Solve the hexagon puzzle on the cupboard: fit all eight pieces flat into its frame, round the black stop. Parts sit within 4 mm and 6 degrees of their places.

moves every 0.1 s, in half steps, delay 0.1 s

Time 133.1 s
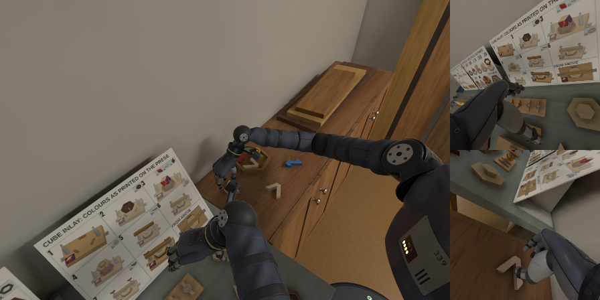C542 R486697418500600500419500441023t515520624i515573625m506544575r490540567l479539560e581663434 L472652323500600500600500490096t515512623i521394624m504394625r487393622l472396602e522605243

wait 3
R500510500
R500522500
R500532500
R500536500t500505500i500497500
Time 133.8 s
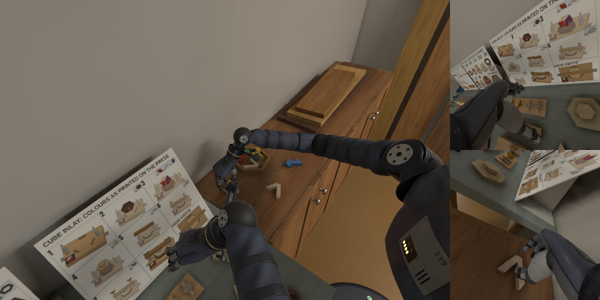C542 R486701418500600500419500441023t515520624i515573625m506544575r490540567l479539560e582665433 L472652323500600500600500490096t515512623i521394624m504394625r487393622l472396602e522605243

R500530500t500513500i500489500
R500522500i500489500
Rt500502500i500499500
Rt500506498i501494498m500500498r500500498l500500499
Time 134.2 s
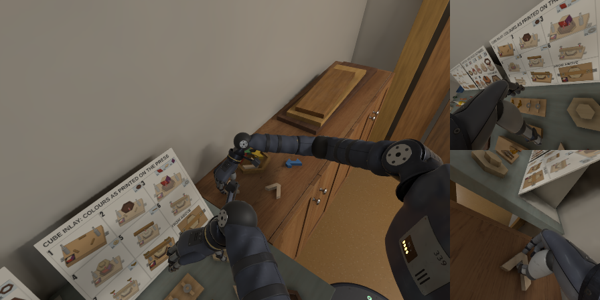C542 R486706418500600500419500441009t515530625i515565626m506543575r490540567l479539560e582666432 L472652323500600500600500490096t515512623i521394624m504394625r487393622l472396602e522605243

Rt501513496i502487496m500500497r500500497l501500497
Rt502518494i503482494
Ri502485495m500500497r500500497
Rt502517495i502484495m500500497r500500497l501500497
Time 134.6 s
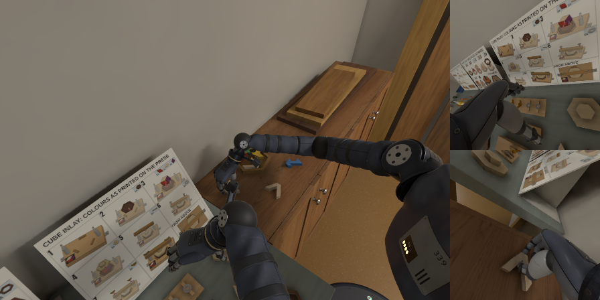C542 R486706418500600500419500441006t515532624i516563625m506544571r490540563l479539557e582666432 L472652323500600500600500490096t515512623i521394624m504394625r487393622l472396602e522605243

Rm500500497
R500490500m500500497r500500497
R500480500m500500497r500500497l500500498
R500464500
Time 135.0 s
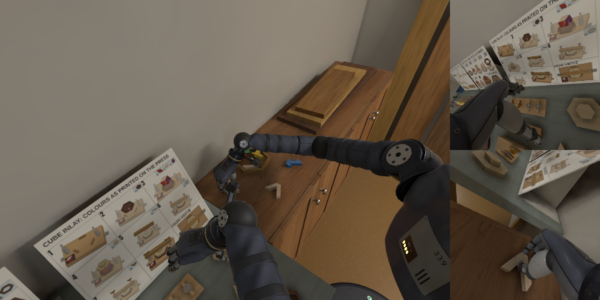C542 R486703418500600500419500441005t515533624i515562625m506544567r491540559l479539554e582666433 L472652323500600500600500490096t515512623i521394624m504394625r487393622l472396602e522605243

R503454502m500500497r499501497l500500498
R509454512
R515466526500502500500m500500497l500501498
R523480545500504500500
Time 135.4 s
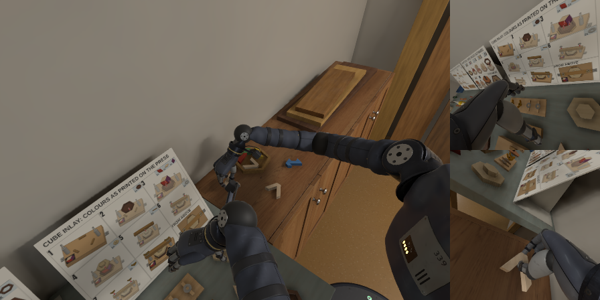C542 R488695421500600500419500442005t515533624i515562625m507544565r490541557l479540552e583662435 L472652323500600500600500490096t515512623i521394624m504394625r487393622l472396602e522605243

R535494564500506500500t501515495m500501498r500501499l500501499
R544500581500508500500
R550500593500508500500
R548498592500508500500r500502499l500501499
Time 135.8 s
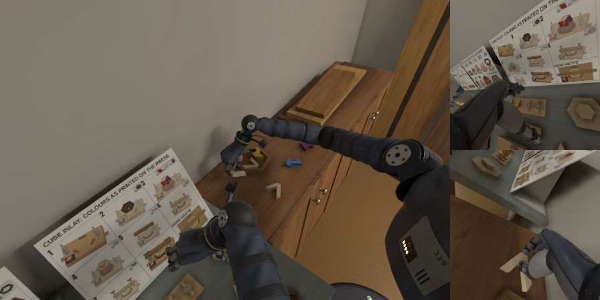C542 R496694438499600500416499446005t515533624i515562625m507545563r490541557l478541551e592659440 L472652323500600500600500490096t515512623i521394624m504394625r487393622l472396602e522605243

R544500581500506500500
R535506564501506498500
R527510548
R515510526
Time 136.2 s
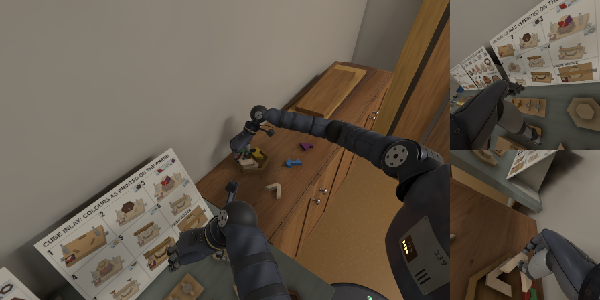C542 R504695452500600500414500450005t515534624i515562625m507545563r490543556l478542550e598656443 L472652323500600500600500490096t515512623i521394624m504394625r487393622l472396602e522605243

R506508512
R502504504500502500500
hold
R500498500500500500500
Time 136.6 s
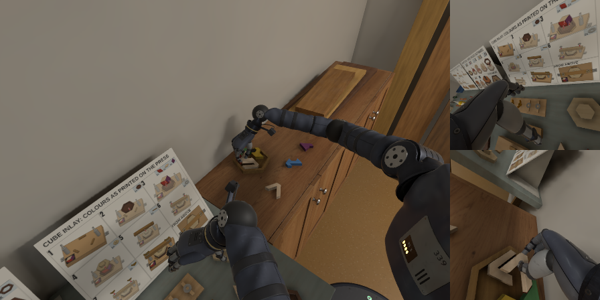C542 R505697454500600500413500450005t515534624i515561625m507545563r490543556l478542550e598656443 L472652323500600500600500490096t515512623i521394624m504394625r487393622l472396602e522605243

hold
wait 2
R501500498
Rt502516495i503484495
hold
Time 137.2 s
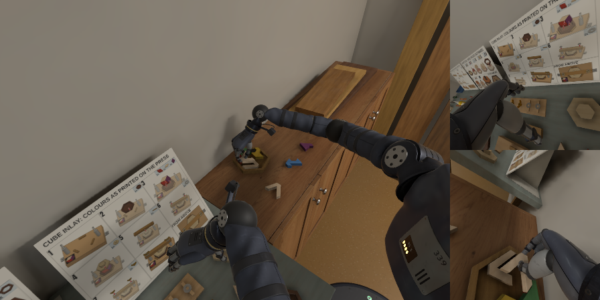C542 R505697454500600500413500450004t515534624i516561625m507545563r490543556l478542550e598656443 L472652323500600500600500490096t515512623i521394624m504394625r487393622l472396602e522605243

hold
R498500499500502500500
R498500499500504500500
R498502496500504500500
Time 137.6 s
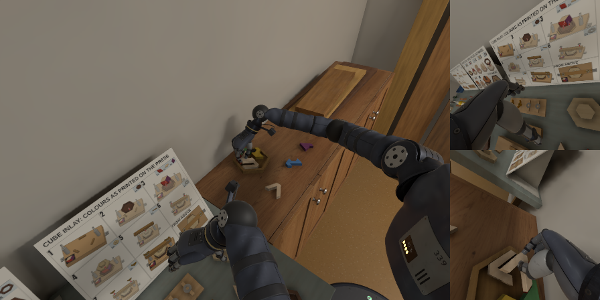C542 R505697454500600500413500451005t515533624i516562625m507545563r490543556l478542550e598656443 L472652323500600500600500490096t515512623i521394624m504394625r487393622l472396602e522605243

R500504497500504500500
R500508497
R500510500t502515495i502485495
R500512500
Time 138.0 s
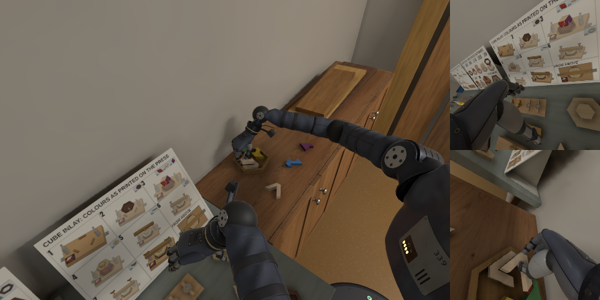C542 R505698453500600500412500453005t515533624i516562625m507545563r490543556l478542550e599656443 L472652323500600500600500490096t515512623i521394624m504394625r487393622l472396602e522605243

R500512500
R500512500
R500510500
R498508499
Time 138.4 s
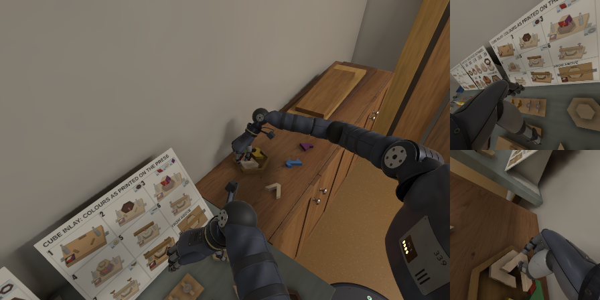C542 R505701454500600500412500453005t515533624i516562625m507545563r490543556l478542550e598657442 L472652323500600500600500490096t515512623i521394624m504394625r487393622l472396602e522605243

hold
R498500499
R498500499
hold
hold
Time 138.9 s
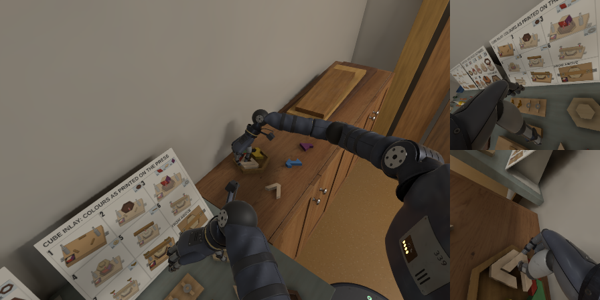C542 R504701453500600500412500453006t515533624i516562625m507545563r490543556l478542550e598658442 L472652323500600500600500490096t515512623i521394624m504394625r487393622l472396602e522605243

R500500500500498500500t501508498i501492498
Rt501500500i500499500
R498500499500500500500t500498500i500501500
Rt500498500i500503500
Rt500498500i500504500
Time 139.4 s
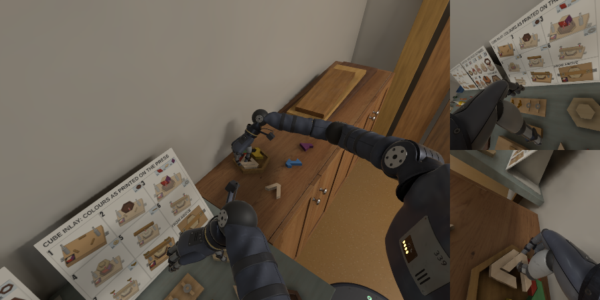C542 R504701453500600500412500452009t515530625i516563626m507545563r490543556l478542550e598658442 L472652323500600500600500490096t515512623i521394624m504394625r487393622l472396602e522605243

Rt500496500i500505500m500499503r500499502l500499501
Rt500496500i499506500m500499507r500497503l500499503
Rt500496500m500498507r500499505l501498506
Rt500498499i499501500m500499507r500499504
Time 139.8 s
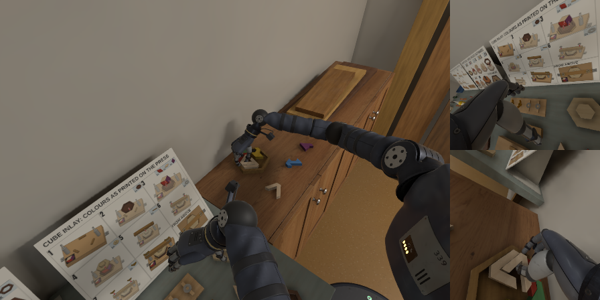C542 R504702453500600500412500452017t515525625i516570625m507543569r490541559l478540553e598658442 L472652323500600500600500490096t515512623i521394624m504394625r487393622l472396602e522605243

Ri499499500m500500505r500501505l500500502
Rt500501500r500499505l500500502
hold
Ri500499500m500501501
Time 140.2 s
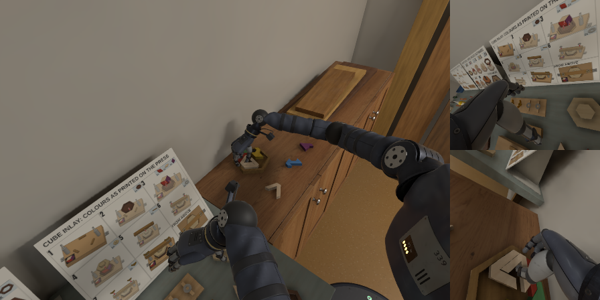C542 R504702453500600500412500452017t515525624i515569625m507543573r490540565l478539557e598658442 L472652323500600500600500490096t515512623i521394624m504394625r487393622l472396602e522605243

Rr500500501l500500502
hold
hold
Rl501500501
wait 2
R503494500
R503486500
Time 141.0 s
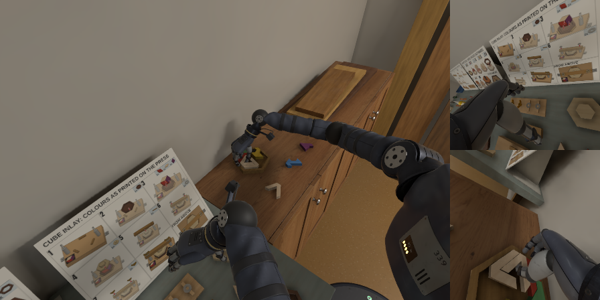C542 R504701453500600500412500452016t515525624i515569626m507544574r490540566l479539559e598658442 L472652323500600500600500490096t515512623i521394624m504394625r487393622l472396602e522605243

R500478500
R498472499
R500474500
R500482500
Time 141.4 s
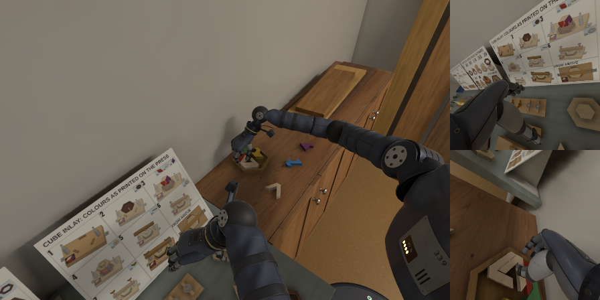C542 R504696453500600500412500452016t515525624i515569626m507544574r490540566l479539559e598656443 L472652323500600500600500490096t515512623i521394624m504394625r487393622l472396602e522605243

R500492500
R500498500
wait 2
Rt500499500i500502500
Rt499491502i499511502
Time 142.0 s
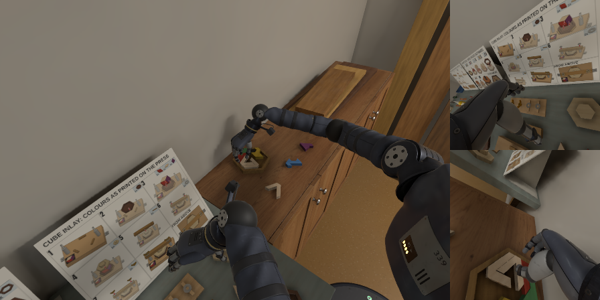C542 R504695453500600500412500452017t515525624i515569626m507544574r490540566l479539559e598655443 L472652323500600500600500490096t515512623i521394624m504394625r487393622l472396602e522605243

Rt499478501i499524501
Rt500469499i500531498
Rt501472497i501525496
hold
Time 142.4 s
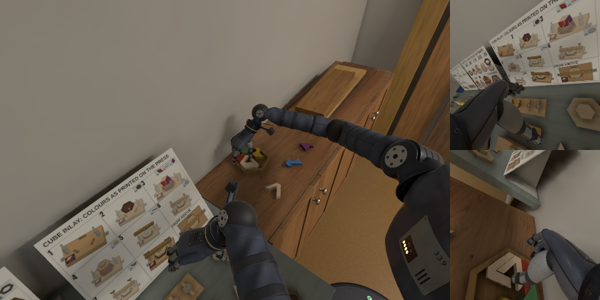C542 R504695453500600500412500452061t515496625i515600625m507544574r490540566l479539559e598655443 L472652323500600500600500490096t515512623i521394624m504394625r487393622l472396602e522605243

Rt500492498
Ri500502500
hold
hold
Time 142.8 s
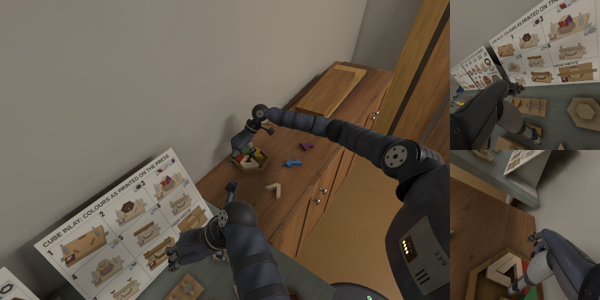C542 R504695453500600500412500452072t515488623i515606624m507544574r490540566l479539559e598655443 L472652323500600500600500490096t515512623i521394624m504394625r487393622l472396602e522605243

hold
R507498500500496500500t500513502i500492502
R516498499500494500500t500517500i500488502
R523500500500490500500t500515498i500488501
R528500499500486500500t500510493i500488495e524486508
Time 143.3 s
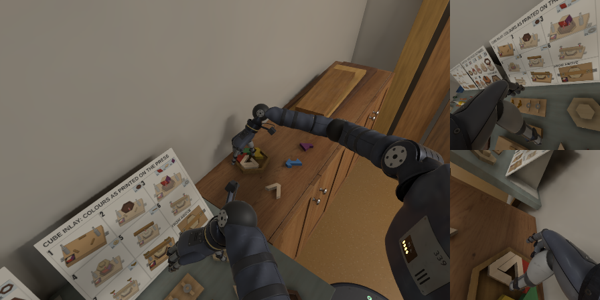C542 R506695453500600500414500450054t515501624i515596626m507544574r490540566l479539559e600655443 L472652323500600500600500490096t515512623i521394624m504394625r487393622l472396602e522605243

R536498499500484500500t501511486i500489490
R543500500500480500500t501510486i501487483
R554500501500474500500t501511489i501490487
R564500501500470500500t501511495i501490492
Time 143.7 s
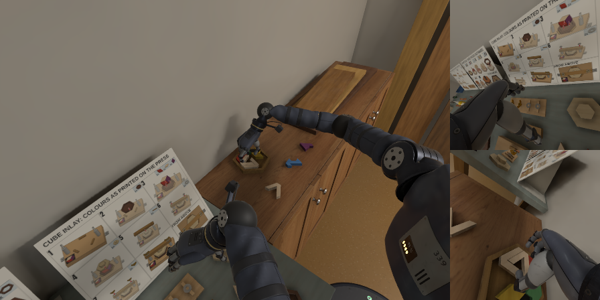C542 R515695453500600500421500438032t516515610i516579612m507544574r490540566l479539559e607651446 L472652323500600500600500490096t515512623i521394624m504394625r487393622l472396602e522605243

R570500500498468499500i501491498
R573500500498466499500t500504499i500495499
R573500500499466502500t500500499i501495500
R573500500499466502500t500499500
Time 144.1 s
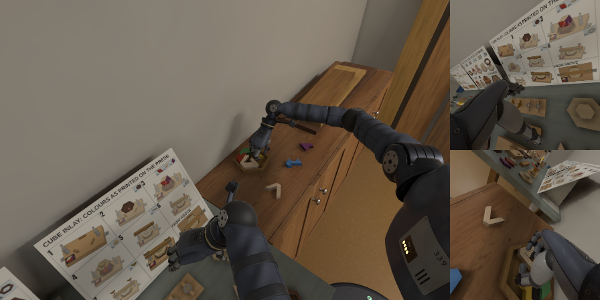C542 R530695454499600500439499421018t517524607i517570607m507544574r490540566l479539559e616644448 L472652323500600500600500490096t515512623i521394624m504394625r487393622l472396602e522605243

R573500500498466499500t500501500i500497500
R573500500500466497500t500503500
R570502500500468497500t500501500i500499500
R567504501498470499500t501504499i501495499m500500499r500500499l500500499
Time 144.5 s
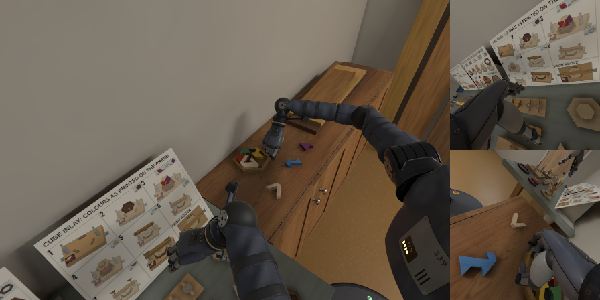C542 R547695454499600499463499407015t517525606i517567608m507544574r490540566l479539559e624647446 L472652323500600500600500490096t515512623i521394624m504394625r487393622l472396602e522605243

R563504500498472499500t500501500i500499500m499500500r499500500l500499500
R557506501500474497500t501505499i501496499m500500499r500500498l500500499
R546512499500478497500t500500501i499502501m500500501r500500501l500500501
R533518500498484499500
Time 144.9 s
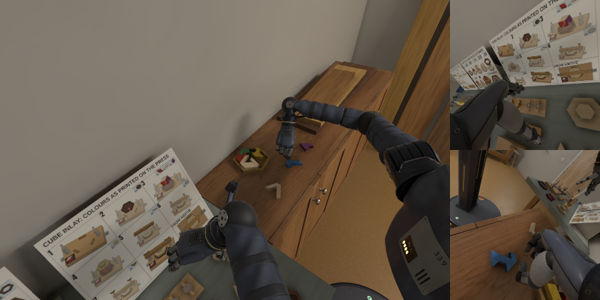C542 R559697454499600498482498402010t518529606i518564607m506544573r490540565l479539559e628651444 L472652323500600500600500490096t515512623i521394624m504394625r487393622l472396602e522605243

R524518501500488500500r500500501e510502497
R517514500501492498500i500501500
R511510498501496498500
R507508498500498500500
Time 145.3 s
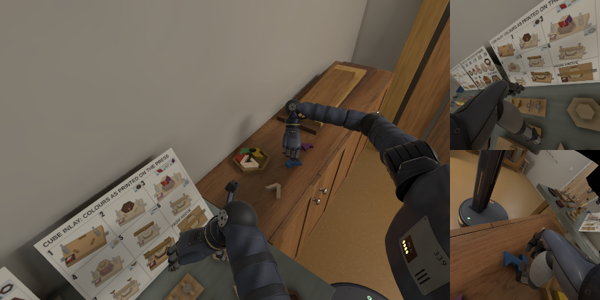C542 R563700454500600498488498401013t517527607i517566608m506544574r490540566l479539560e630652443 L472652323500600500600500490096t515512623i521394624m504394625r487393622l472396602e522605243

R503506500500498500500
hold
hold
hold
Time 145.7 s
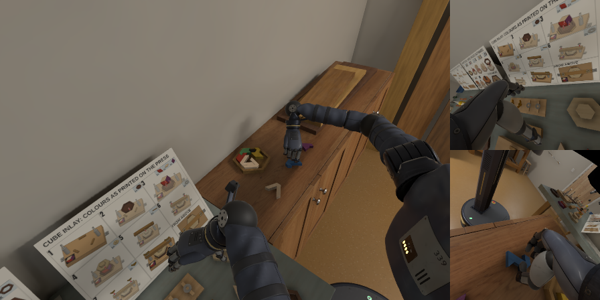C542 R563700454500600498489498401013t517527607i517566608m506544574r490540566l479539560e630652443 L472652323500600500600500490096t515512623i521394624m504394625r487393622l472396602e522605243

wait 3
R500508500
R501520498
R501530498
R500534500
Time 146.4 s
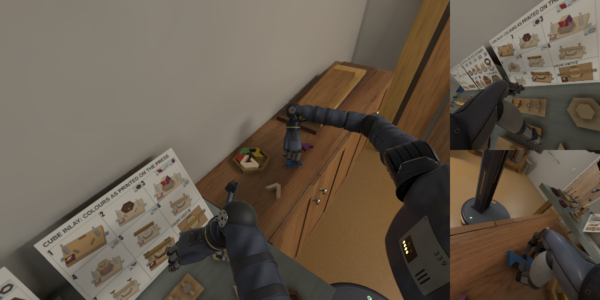C542 R563705454500600498489498401013t517527607i517566608m506544574r490540566l479539560e630653443 L472652323500600500600500490096t515512623i521394624m504394625r487393622l472396602e522605243

R500530500
R500522500
R500510500
hold
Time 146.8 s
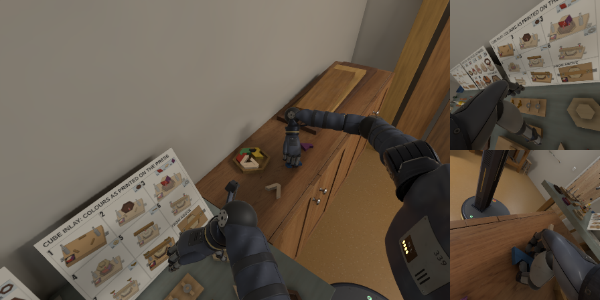C542 R563709454500600498489498401013t517527607i517566608m506544574r490540566l479539560e630654443 L472652323500600500600500490096t515512623i521394624m504394625r487393622l472396602e522605243

hold
Rt500505500i500496500
Ri500495500
Ri500495500
Rt500502500i501495500
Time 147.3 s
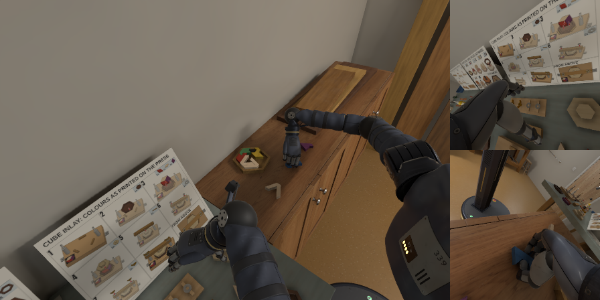C542 R563709454500600498489498401006t517532607i518562608m506544574r490540566l479539560e630654443 L472652323500600500600500490096t515512623i521394624m504394625r487393622l472396602e522605243

Ri501495500
Rt500500499i500499499
Rt500501498i500497498m500500499r500500499l500500499
Rt501505497i501495497m500500497r500500497l500500497
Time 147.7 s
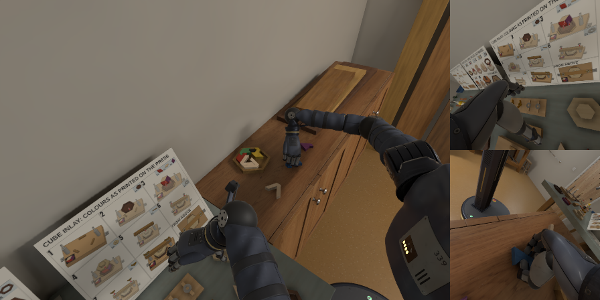C542 R563709454500600498489498401005t517532606i518560608m506544574r490540566l479539560e630654443 L472652323500600500600500490096t515512623i521394624m504394625r487393622l472396602e522605243

Rt501507496i501493496l501500497
Rm500500497r500500497
Rt501508496i502491496m500500497r500500497l501501498
Rm500500497l501500498
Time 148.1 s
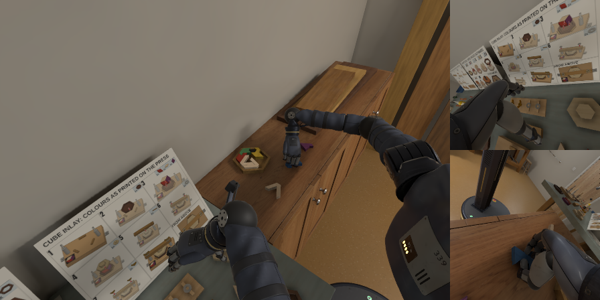C542 R563709454500600498489498401004t518533606i518559608m507544570r490540562l479539556e630654443 L472652323500600500600500490096t515512623i521394624m504394625r487393622l472396602e522605243

Rm500500497r500500497l500500498
Rm500500497r500500497l500500498
R500492500
R500480500m500500497r500501497l500501498
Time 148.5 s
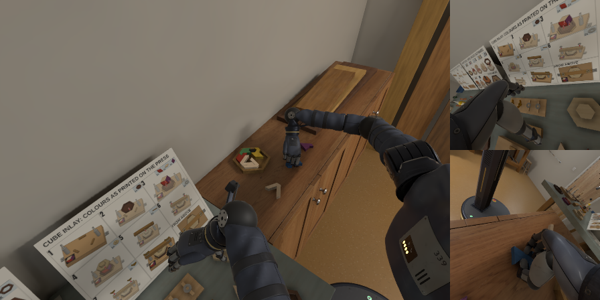C542 R563708454500600498489498401004t518533606i519559608m507544566r490540559l479540554e630654443 L472652323500600500600500490096t515512623i521394624m504394625r487393622l472396602e522605243

R500462500
R500452500m500500497l500501498
R493456500500508500500
R484466501498520499500m500501498r499501499l500501499e500492503
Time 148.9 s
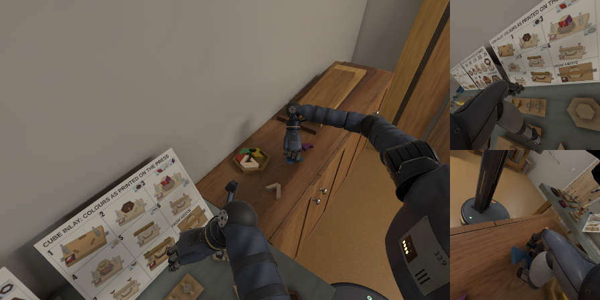C542 R563700454499600499487498401004t518533606i519559608m507544563r490541557l478541552e630653443 L472652323500600500600500490096t515512623i521394624m504394625r487393622l472396602e522605243

R471482505498534499500e499498502
R460494507500546500500e500504500
R447500507500558500500r500502499
R441498508500566500500
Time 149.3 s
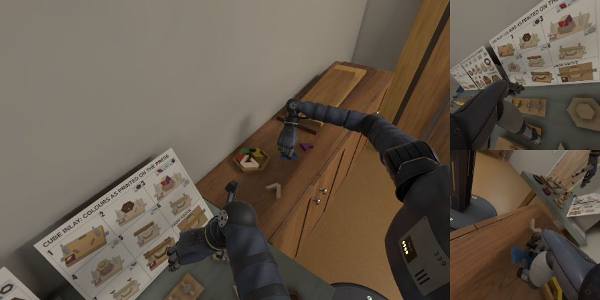C542 R554698455500600498455498411004t518533606i519559608m507545562r490542556l478542551e630653443 L472652323500600500600500490096t515512623i521394624m504394625r487393622l472396602e522605243

R437498510502570501500
R436500509502572501500
R436500509500572503500
R436500509500572503500e503498500
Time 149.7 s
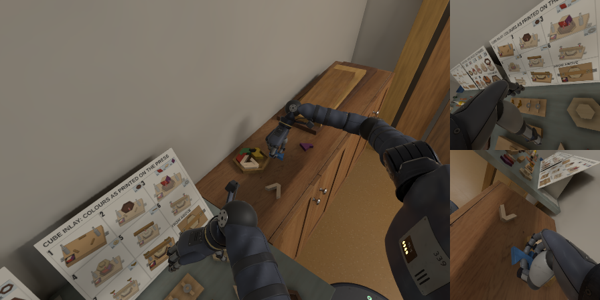C542 R540697457499600499416498445004t518533606i519559608m507545562r490543556l478542551e630656442 L472652323500600500600500490096t515512623i521394624m504394625r487393622l472396602e522605243

R436500509502574501500
R436500509502572501500
R436500509502572501500
R436498509502572501500
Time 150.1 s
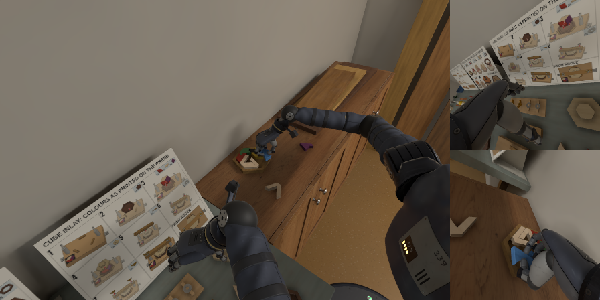C542 R525698460499600499400499503004t518533606i519559608m507545562r490543556l478542551e628651444 L472652323500600500600500490096t515512623i521394624m504394625r487393622l472396602e522605243

R441498508502564501500
R448500506502556501500
R456504505502546501500
R467506507502538501500
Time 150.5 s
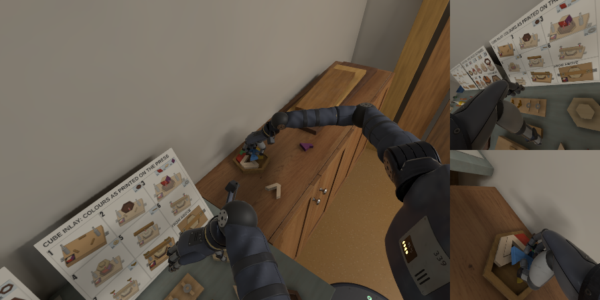C542 R515698461499600500407499538004t518533606i519559608m507545562r490543556l478542551e618640448 L472652323500600500600500490096t515512623i521394624m504394625r487393622l472396602e522605243

R480508507502524501500
R489510502502512501500
R497506500
hold
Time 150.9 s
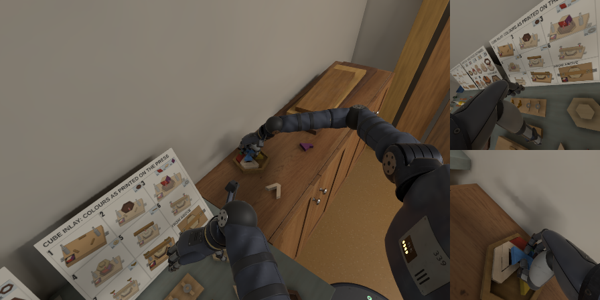C542 R512700462499600501413498548004t518533606i519559608m507545562r490543556l478542551e615645448 L472652323500600500600500490096t515512623i521394624m504394625r487393622l472396602e522605243

hold
hold
R500500500
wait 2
R500500500500502500500
R498502499
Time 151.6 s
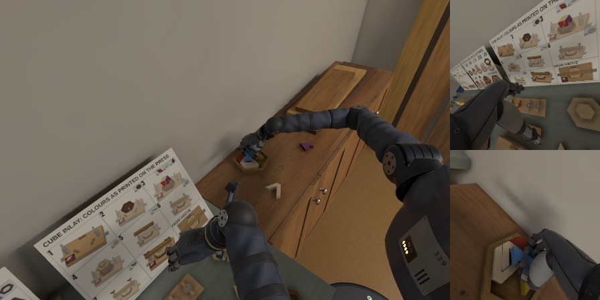C542 R512700462499600501413498548004t518533606i519559608m507545562r490543556l478542551e615645447 L472652323500600500600500490096t515512623i521394624m504394625r487393622l472396602e522605243

R500504497500502500500
R500506497
R501510498
R500510500
